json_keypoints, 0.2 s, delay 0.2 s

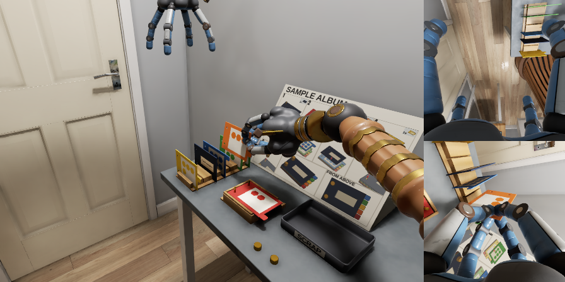R 619 263 165, -5 89 -44, 83 28 48, 2, tips 0 -11 178, 10 0 178, -1 11 178, -11 0 178. L 589 582 392, -1 0 -100, 64 -77 0, 195, tips 0 110 179, 110 0 179, 0 -110 179, -110 0 179. Base. Camera 122 -224 496, 53 72 -45, 80 -60 0
{"right": {"points": [624.2, 155.2, 218.0, 609.7, 259.5, 159.5, 627.8, 265.6, 169.9], "thumb": [0.0, -10.6, 177.7], "index": [10.2, -0.4, 178.0], "middle": [-0.5, 10.8, 177.9], "ring": [-10.9, 0.4, 177.8]}, "left": {"points": [589.7, 582.2, 511.7, 658.2, 499.5, 391.5, 519.9, 664.6, 391.9], "thumb": [0.0, 109.7, 178.8], "index": [109.8, 0.0, 178.8], "middle": [0.0, -109.8, 178.8], "ring": [-109.8, 0.0, 178.8]}, "base": [0.0, 0.0, 0.000]}

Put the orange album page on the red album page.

{"right": {"points": [638.7, 97.4, 250.8, 610.9, 200.8, 195.9, 629.8, 206.1, 199.8], "thumb": [0.0, 10.4, 163.0], "index": [-20.0, 0.5, 154.7], "middle": [0.5, -19.7, 155.2], "ring": [19.4, 0.1, 155.1]}, "left": {"points": [589.5, 582.4, 511.9, 658.1, 499.7, 391.6, 519.7, 664.8, 392.1]}}
